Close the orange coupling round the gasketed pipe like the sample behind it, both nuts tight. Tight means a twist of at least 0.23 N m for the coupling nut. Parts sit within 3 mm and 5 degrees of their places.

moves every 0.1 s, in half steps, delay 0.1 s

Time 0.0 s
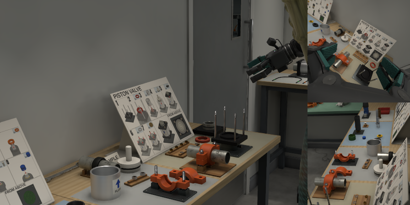C514 R589583706416550520520493598112e597493599

hold
R496502500e490504503
R492504501e473510507
R479512507e445524515
R463522513500502502500e428534523
R440534518e436532524
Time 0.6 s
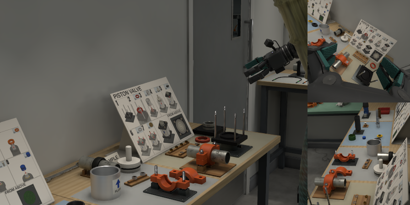C514 R586585707416550520520493598112e591496601

R422542522500502504496e456522522
R408546522501504506500e470518516
R396548519500504504497e467522508
R387550516502506504500e480512504
R382548511502506504500e488506501
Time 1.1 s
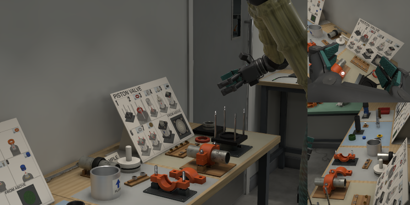C514 R562598713415548523523494597107e577503606

R383542502502508504500e494504497
R383540497504510501496e501500494
R380536491506510499500e516490496
R379534487506512497500e516492496
R381530481505512495500e503500490
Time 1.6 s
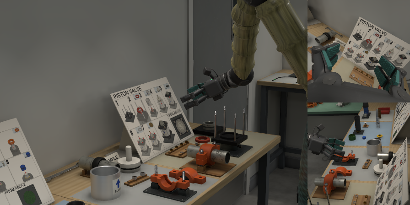C514 R529610714417546531530491595103e577504606

R380528475505514493496e494506483
R383526468505514489500e498502486
R387522464502514488500e499502488
R390518461502514486500e495504489
R394518459500514482496e493504493
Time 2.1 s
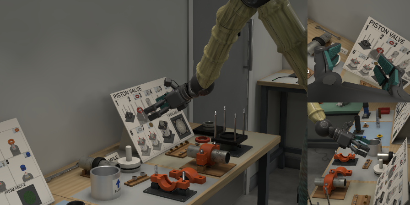C514 R497618707426551543541484590099e576505603

R400518454497514478500e492506499
R403516452493514477500
R409518449489514473500
R413520450484512470495
R419522450478510467500e499504619
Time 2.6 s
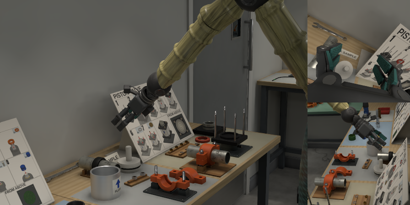C514 R470624694446569548549479585092e572507605

R425522449471510463500e489520636
R433526448465510462497e475540642
R443530449459510461495
R458532457457508463500
R471534465458506467500
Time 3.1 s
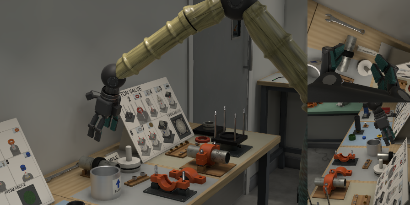C514 R451631680479594527551487585085e567515639

R485534474462504472500
R496532482469504480500
R502528488480502486500
R505524493491500493497
R503520494
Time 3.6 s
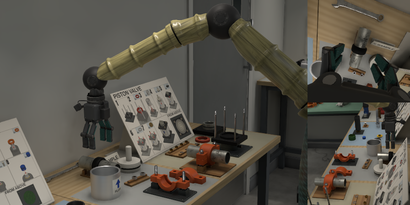C514 R449639675500600501553499585085e558531657

R504514498
hold
hold
hold
hold
hold
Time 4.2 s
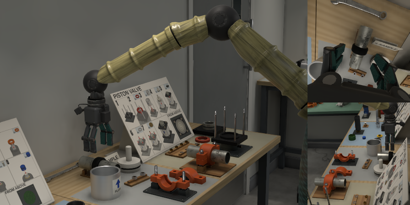C514 R449641674500600500553500585082e557533658

R500524504
R499548506498502502500
R499560506
R498556502500500500496
R500544498e483518496
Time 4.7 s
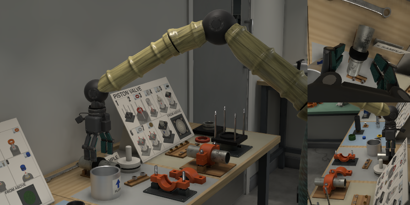C514 R449652676500600499554501584081e555536660

R500530498e489512495
R502516500e496506499
hold
hold
R500498498500500500460
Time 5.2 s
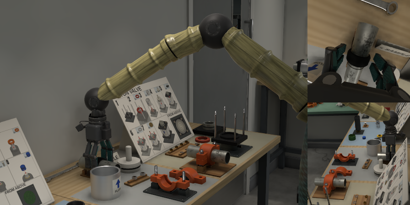C514 R449657676500600500554500584078e552539660

R500500498500500500460
R500500500500500500460
R500500500500500500490
R500500500500500500490
R500500500500500500490
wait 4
R500494498
R500484498
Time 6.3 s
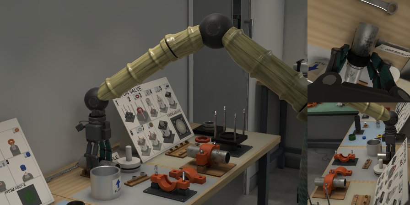C514 R449657676500600500554500584063e552540660

R500464500
R504442500
R514424496500506502500
R528420495500514504500
R545424492503524508500
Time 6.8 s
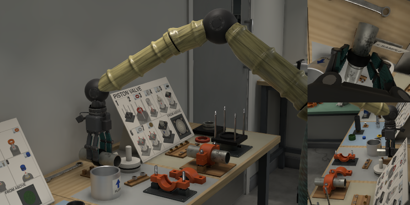C514 R450647676499600500555501583063e557534659

R559430489504534514500
R572438483502546520500e580406450
R580450476501554522500
R585468469499558522500
R586482465496558519500
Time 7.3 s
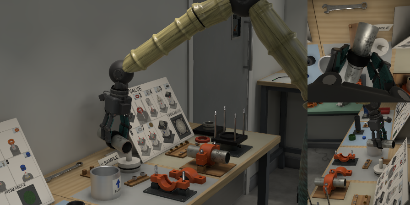C514 R467631672484599505581510558063e577511648

R586490459491560511500
R585492451486562502500e542460416
R580494444483560494500e528470414
R575496436482558488500e520478415
R574496430484556482500e513486414
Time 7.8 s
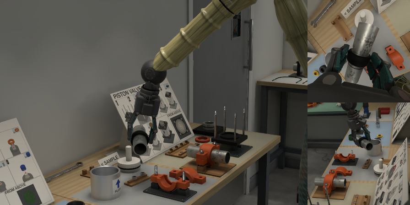C514 R490628660479598507598521502063e591497626

R571496427485554478500e511492412
R566496431489548479500e510496418
R559504436492538483500e507498429
R544520448495526489500e496504448
R526536463497518494500e484508468
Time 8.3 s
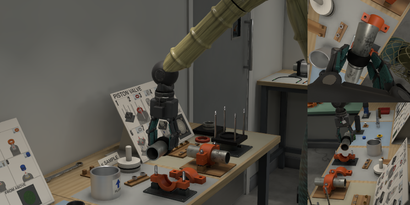C514 R509629642497600501589503454063e595494603

R511542478498510496500e476512489
R505540491
R502524498
R500510498
hold
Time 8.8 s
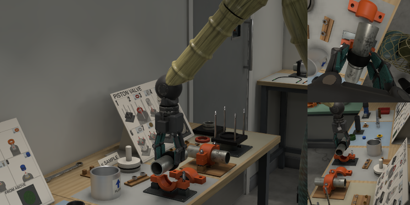C514 R513639637500600500585500447063e590497600

hold
R500496500
hold
hold
R501512508
R502530514
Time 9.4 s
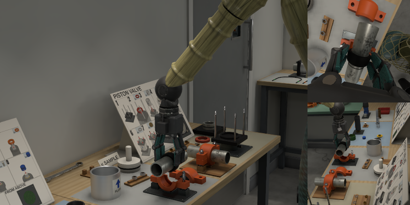C514 R513640636500600500585500447063e589497600

R500542512
R500542504
R502534498
R502524498
R500516500
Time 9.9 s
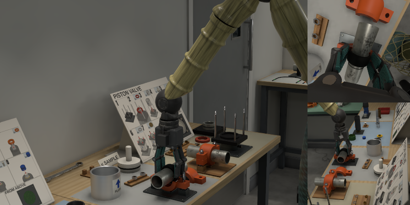C514 R513652638500600500585500447063e582500606

R500512500500502500500
R500506500
hold
hold
R500498500502500500510
R500498500502500502508
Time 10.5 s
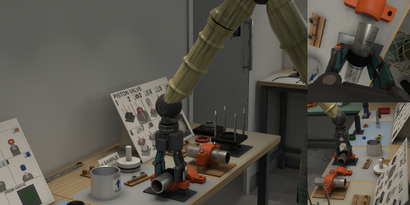C514 R513655638500600500584499446063e579502607

hold
R502500500500500500500
Re497502494
hold
hold
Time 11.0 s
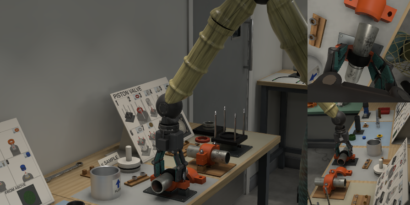C514 R513655639500600500584500446071e579502606

hold
hold
R500494498
R500486498
R500470500
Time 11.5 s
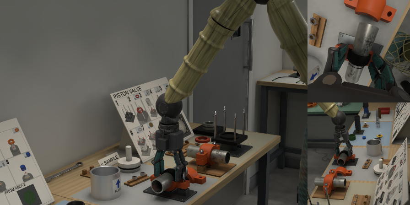C514 R513654638500600500584500446071e580502605

R500456500
R502448502500502500500
R506446503500506500500e536482479
R513456510500516504500e535484471
R522472517503530506497e530488466
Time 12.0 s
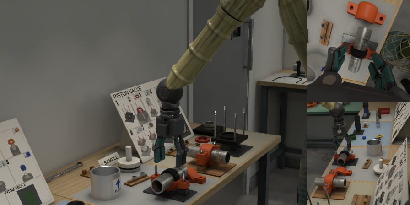C514 R514641639499600501582501443071e588497602

R531484522505544509500e526492463
R533492524503552512500e526492468
R533494526504560514500e525492475
R534498528502566516500e529490486
R534498528500568518500e528492482
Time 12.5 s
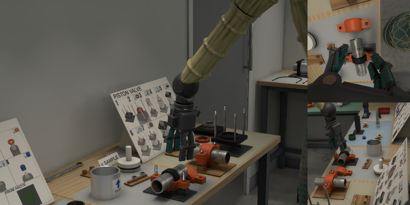C514 R522638646490599507546511412068e596495594

R533498526500568520497e523496471
R533496524499566520500
R533498526497566521496e528490499
R534498528495564523500e532486514
R534500528493558523500e533484526
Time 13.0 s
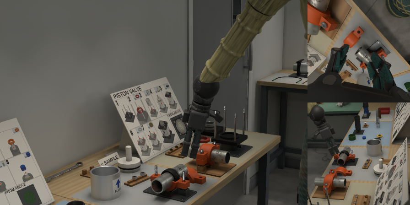C514 R532638653477596516481511402063e603492590

R533504524494548519500e528486533
R529512521494540515500
R517524520495528511500
R506534517497516506500
R496536513498508502500
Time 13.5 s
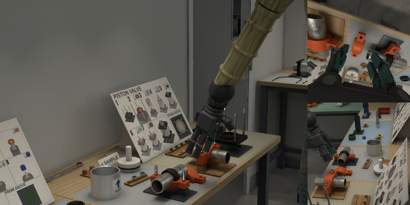C514 R539641660469593521445500417063e609489601

R493532509
R492520503
R496510500
R500504500
hold
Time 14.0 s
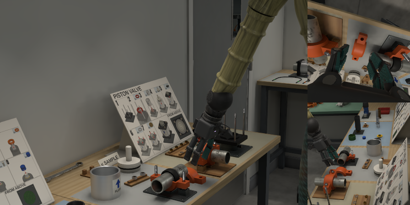C514 R537648661469593521443500418063e604491611

hold
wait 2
R494514503502500500493
R491530507502500500490
R487542510
R487542510500498500500
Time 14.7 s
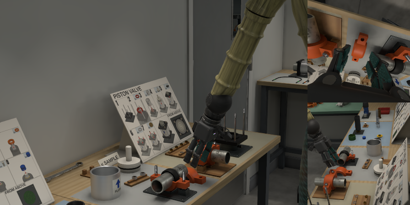C514 R536651662469593522443500418053e601492616

R489534507
R491528505
R493524505
R495518505
hold
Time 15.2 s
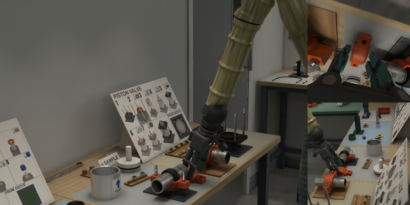C514 R533660664469593521444500417053e593496629

R500502498
R500500498
R500500500500500500460
R500500500500500500460
R500498498500500500460
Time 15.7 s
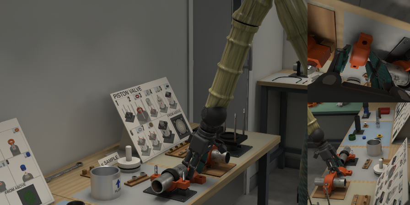C514 R533661665469593521444500417051e593497631

R500498500500500500490
R500498500500500500490
R500498500500500500490
hold
hold
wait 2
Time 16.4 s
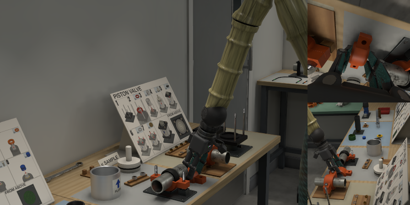C514 R533661665469593521444500417046e593497631

hold
hold
hold
R500496498
hold
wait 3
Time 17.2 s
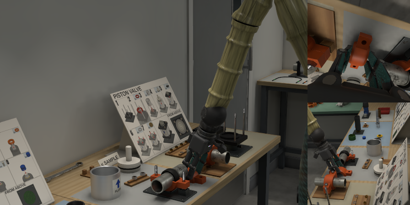C514 R533661664469593521444500417046e592497631

hold
Re507498509
hold
hold
Re510500513
